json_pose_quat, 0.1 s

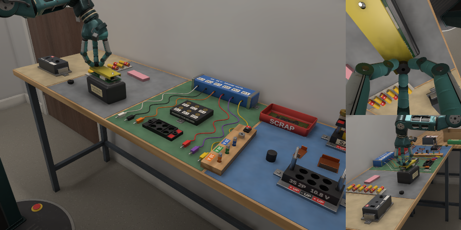R 135 462 924, -6 -2 -100, -95 -30 6, 20, tips 0 -18 152, 16 9 152, -16 9 152. Base. Camera 917 -247 1272, -45 74 -49, 85 53 2
{"arm": {"position": [0.135, 0.462, 0.924], "rotation": [0.024, 0.807, -0.590, -0.017], "gripper": 0.020, "thumb": [0.000, -0.018, 0.152], "index": [0.016, 0.009, 0.152], "middle": [-0.016, 0.009, 0.152]}, "base": [0.000, 0.000, 0.000]}

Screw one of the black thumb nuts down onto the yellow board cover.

{"arm": {"position": [0.134, 0.462, 0.924], "rotation": [0.020, 0.652, -0.758, -0.022], "gripper": 0.005, "thumb": [0.000, -0.010, 0.149], "index": [0.007, 0.004, 0.147], "middle": [-0.008, 0.005, 0.148]}}
